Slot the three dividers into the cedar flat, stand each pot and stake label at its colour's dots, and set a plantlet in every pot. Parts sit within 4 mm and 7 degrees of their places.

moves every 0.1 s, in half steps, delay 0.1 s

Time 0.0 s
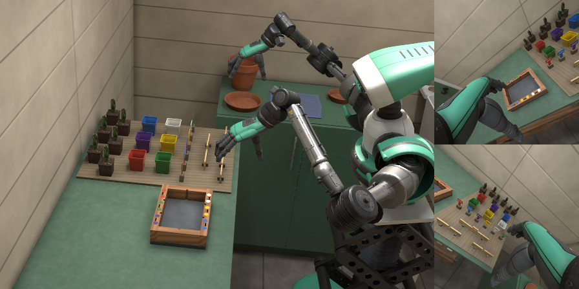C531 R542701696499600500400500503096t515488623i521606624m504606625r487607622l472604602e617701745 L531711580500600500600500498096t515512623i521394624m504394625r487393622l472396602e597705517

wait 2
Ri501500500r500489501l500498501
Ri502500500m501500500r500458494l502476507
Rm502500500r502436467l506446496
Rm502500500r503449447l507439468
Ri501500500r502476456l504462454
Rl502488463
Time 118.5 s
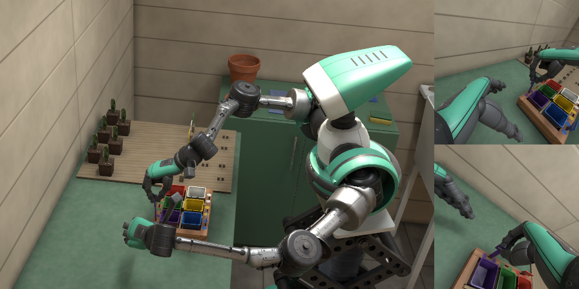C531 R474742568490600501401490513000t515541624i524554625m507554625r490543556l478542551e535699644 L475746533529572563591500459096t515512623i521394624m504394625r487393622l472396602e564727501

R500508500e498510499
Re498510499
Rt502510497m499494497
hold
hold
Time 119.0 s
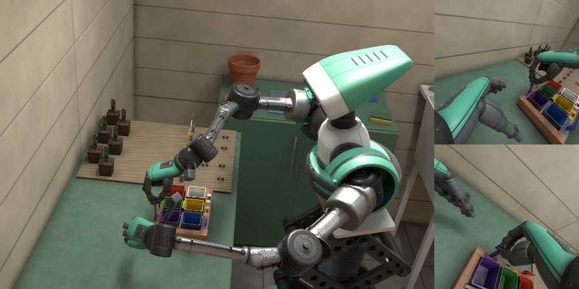C531 R474744568490600501401490513000t515541624i524554625m507554625r490543556l478542551e534700644 L475746533529572563591500459096t515512623i521394624m504394625r487393622l472396602e564727501

R500516500500498500500
R501536502498494501500
R501544502498494501500e491530516
R501538502498496501500e492536512
R502522501e496526507
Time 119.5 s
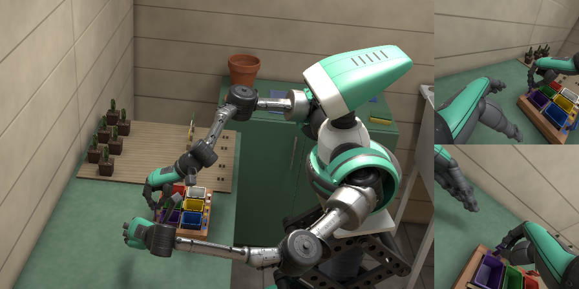C531 R474750568490599500401490510000t515541624i524554625m506554625r490543556l478542551e533704647 L475746533529572563591500459096t515512623i521394624m504394625r487393622l472396602e564727501

hold
hold
hold
Rt501505498i499497499m500497499
R500496500t500501500i500499500m500499500
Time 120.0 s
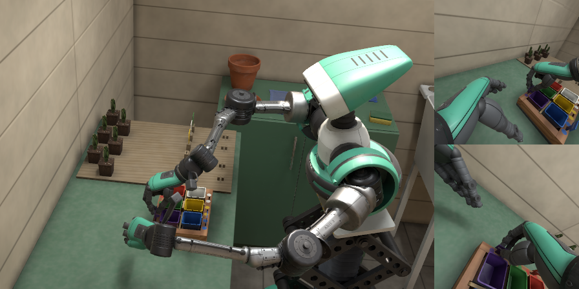C531 R474753568489599499401489509000t515541624i524554625m506554625r490543556l478542551e533707647 L475746533529572563591500459096t515512623i521394624m504394625r487393622l472396602e564727501

Rt500499500i500501500m500501500
Rt500499500i500502500m500502500
Rt500498500i500503500m500503500
R501496502t500497500i500503500m500503500
R502478507t500491500i500508500m500508500r500498504l500499503
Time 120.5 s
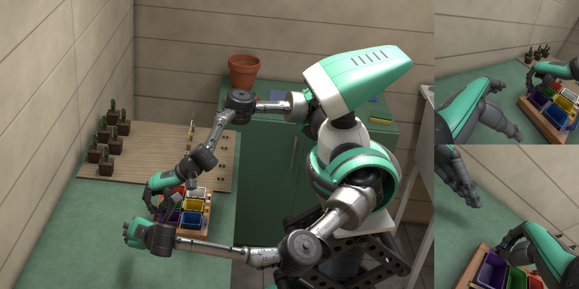C531 R474752568489599499401489509003t515539625i524556625m506557625r490543556l478542551e533707647 L475746533529572563591500459096t515512623i521394624m504394625r487393622l472396602e564727501

R504460518t500488500i500510500m500510500r500499503
R508462548r500498507l501498506
R511472580r500499504l500499503
R514482601r500500504l500500503e495486602
R515486606501502498500r500500502l500500502
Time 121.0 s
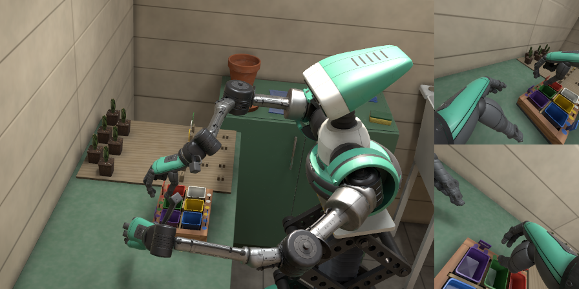C531 R476744580488599499401489509025t515527625i524567625m506567625r490541562l478540556e532704658 L475746533529572564591500459096t515512623i521394624m504394625r487393622l472396602e564727501

R517490604r500500502
R517494604r500500502
R517494606r500500502l501500501e523498598
R517496606r500499501e531500598
R517496606r500499501e537502591
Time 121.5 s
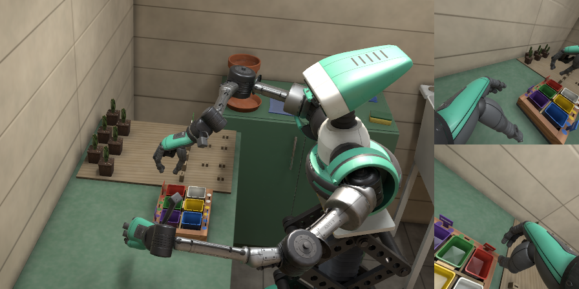C531 R481742611488599499401489510026t515526625i524567625m506567625r490541566l479540559e537703691 L475746533529572563591500459096t515512623i521394624m504394625r487393622l472396602e564727501

R517496604502502499500l500499501e544502589
R517498604
R517500604
R517500604
R515500604501502498500
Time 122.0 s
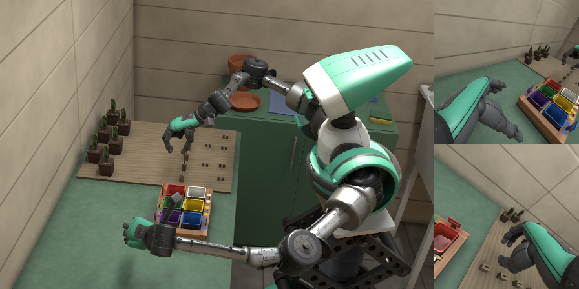C531 R486742639488599500401488511026t515526625i524567625m506567625r490540566l479539560e552706714 L475746533529572563591500459096t515512623i521394624m504394625r487393622l472396602e564727501

R515500604
R515502604
R518504602
R516504602
R516508602501502498500
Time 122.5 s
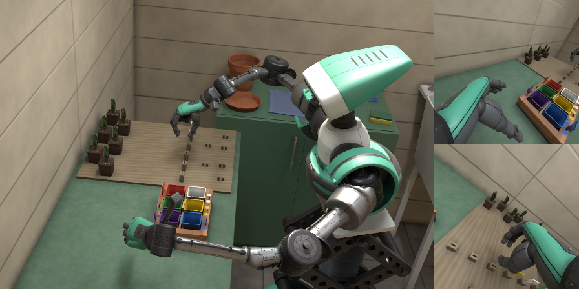C531 R490742664489599500401489511026t515526625i524567625m506567625r490540566l479539560e569709728 L475746533529572563591500459096t515512623i521394624m504394625r487393622l472396602e564727501

R515514597
R512520576
R509524552
R503518526
hold
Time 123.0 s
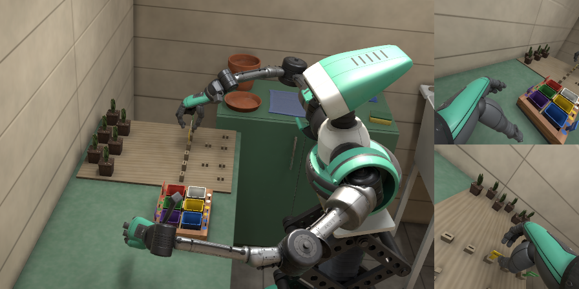C531 R493747685490599501401490512026t515526625i524567625m506567625r490540566l479539560e588712735 L475746533529572563591500459096t515512623i521394624m504394625r487393622l472396602e564727501

hold
hold
hold
R502510499t500504500i500498500m500498500
R501520498t500506500i500495500m500496500
R500524500t500506500m500496500
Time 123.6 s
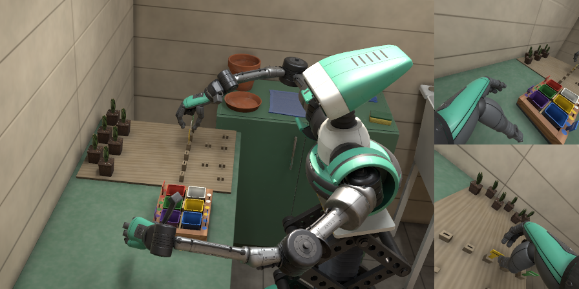C531 R493748685490599501401490512025t515527625i524567625m506567625r490540566l479539560e589712735 L475746533529572563591500459096t515512623i521394624m504394625r487393622l472396602e564727501

R500522500t500506500i500495500m500496500
R502518501t500505500i500495500m500496500
R500512500t500505500i500495500m500496500
R500506500t500505500i500495500m500495500
Rt500505500i500495500m500495500
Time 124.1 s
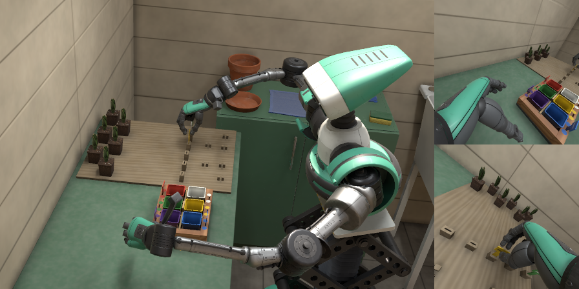C531 R493754685490599501401490512007t515536625i524558625m506560625r490540566l479539560e589713735 L475746533529572563591500459096t515512623i521394624m504394625r487393622l472396602e564727501

Rt500505500i500495500m500495500
Rt500501500i500494500m500495500
Rt500500499m500495500
R500496500t500505498i499498499m500500499
R500476500t501511496i499498498m500499498r500500498l500500499
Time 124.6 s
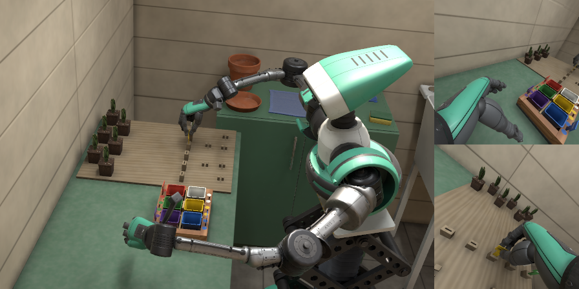C531 R493754685490599501401489512000t515538625i524552626m506553626r490540566l479539560e589713735 L475746533529572563591500459096t515512623i521394624m504394625r487393622l472396602e564727501

R501452496t501516495i499497498m500498498r500500497l501500497
R504444478i499495498m500495498
R508448456t501512497r500500497l501501497
R514460427i498493497m499494497r500500497l501501497e448484486
R518470403t501511496e432478475
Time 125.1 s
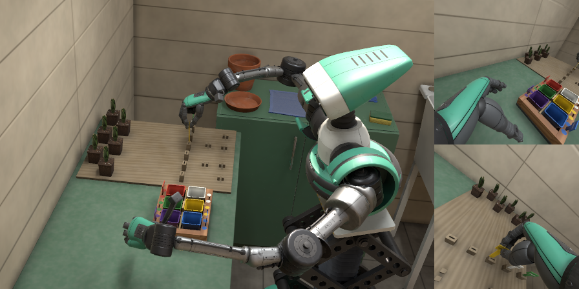C531 R494742678489599501401489512000t515542624i524553626m507555625r490540562l479539556e583711733 L475746533529572563591500459096t515512623i521394624m504394625r487393622l472396602e564727501

R519478391502500501500r500500497l500500498
R519484391
R519484391r500501497l500500498
R521486392
R521488392e418470428
